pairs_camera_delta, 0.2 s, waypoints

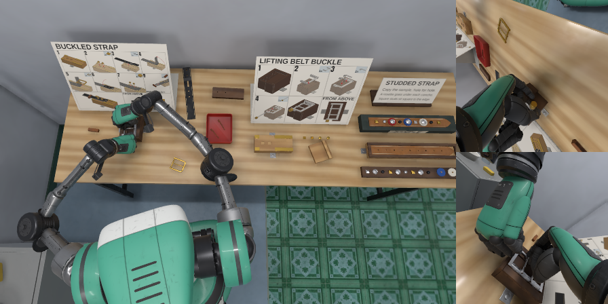R -420 -99 1154, -26 32 91, -94 11 -31, 0, tips 21 44 81, 17 48 125, 6 43 74, -10 40 66, -22 38 60. L -421 -48 1156, -38 -39 84, -87 -15 -46, 14, tips 15 -26 124, 15 -67 125, 6 -43 73, -10 -41 64, -22 -40 58. Base. Camera 1149, 1 -28 -96

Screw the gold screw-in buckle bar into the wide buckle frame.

R: position x=+2 y=+1 z=+7 rotation rx=-0.1 ry=+0.5 rz=-0.1 thumb thumb_x=+1 thumb_y=+0 thumb_z=+0 index index_x=+0 index_y=-2 index_z=-1 middle middle_x=+0 middle_y=+0 middle_z=+0 ring ring_x=+0 ring_y=-1 ring_z=+0 little little_x=+0 little_y=+0 little_z=+0 | L: position x=-4 y=+0 z=+0 rotation rx=-0.9 ry=+35.9 rz=-10.6 grip=+2 thumb thumb_x=+0 thumb_y=+1 thumb_z=+0 index index_x=-1 index_y=-3 index_z=+0 middle middle_x=+0 middle_y=+0 middle_z=+0 ring ring_x=+0 ring_y=+1 ring_z=+2 little little_x=+1 little_y=+0 little_z=+1 | base forward=+0 left=+0 turn_left=+0.0
